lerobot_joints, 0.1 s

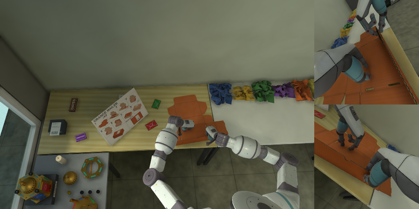R joints 62 41 -63 112 25 -79 63, 669 -107 858, -2 0 -100, 100 0 -2, 0, tips 21 46 150, 25 68 151, 9 54 82. L joints 68 25 -55 72 79 -66 -51, 773 34 824, 0 0 -100, -16 99 0, 11, tips 20 -35 154, 23 -78 155, 8 -55 93. Torso joints 514. Base. Camera 130 401 2578, 47 -8 -88, -20 -98 -1
{"right_j1.pos": 61.6, "right_j2.pos": 40.7, "right_j3.pos": -63.1, "right_j4.pos": 112.0, "right_j5.pos": 24.6, "right_j6.pos": -78.5, "right_j7.pos": 62.5, "right_grip.pos": 0, "right_thumb_x.pos": 20.6, "right_thumb_y.pos": 45.8, "right_thumb_z.pos": 149.7, "right_index_x.pos": 25.5, "right_index_y.pos": 67.8, "right_index_z.pos": 151.4, "right_middle_x.pos": 8.9, "right_middle_y.pos": 54.2, "right_middle_z.pos": 81.9, "left_j1.pos": 68.3, "left_j2.pos": 24.8, "left_j3.pos": -55.0, "left_j4.pos": 72.1, "left_j5.pos": 79.4, "left_j6.pos": -66.3, "left_j7.pos": -50.8, "left_grip.pos": 9, "left_thumb_x.pos": 20.3, "left_thumb_y.pos": -34.8, "left_thumb_z.pos": 153.6, "left_index_x.pos": 23.4, "left_index_y.pos": -77.6, "left_index_z.pos": 154.9, "left_middle_x.pos": 8.4, "left_middle_y.pos": -54.8, "left_middle_z.pos": 92.6, "t1.pos": 513.6, "forward.pos": 0.0, "left.pos": 0.0, "turn_left.pos": 0.0}

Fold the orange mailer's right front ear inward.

{"right_j1.pos": 61.9, "right_j2.pos": 39.8, "right_j3.pos": -63.2, "right_j4.pos": 111.4, "right_j5.pos": 25.1, "right_j6.pos": -79.3, "right_j7.pos": 62.5, "right_grip.pos": 0, "right_thumb_x.pos": 25.0, "right_thumb_y.pos": 56.3, "right_thumb_z.pos": 147.8, "right_index_x.pos": 26.7, "right_index_y.pos": 59.3, "right_index_z.pos": 149.3, "right_middle_x.pos": 8.9, "right_middle_y.pos": 54.7, "right_middle_z.pos": 79.6, "left_j1.pos": 68.2, "left_j2.pos": 24.4, "left_j3.pos": -55.4, "left_j4.pos": 71.0, "left_j5.pos": 79.1, "left_j6.pos": -66.2, "left_j7.pos": -51.3, "left_grip.pos": 13, "left_thumb_x.pos": 20.4, "left_thumb_y.pos": -34.2, "left_thumb_z.pos": 154.4, "left_index_x.pos": 22.2, "left_index_y.pos": -86.8, "left_index_z.pos": 156.5, "left_middle_x.pos": 8.4, "left_middle_y.pos": -54.0, "left_middle_z.pos": 92.5, "t1.pos": 512.5, "forward.pos": 0.0, "left.pos": 0.0, "turn_left.pos": 0.0}
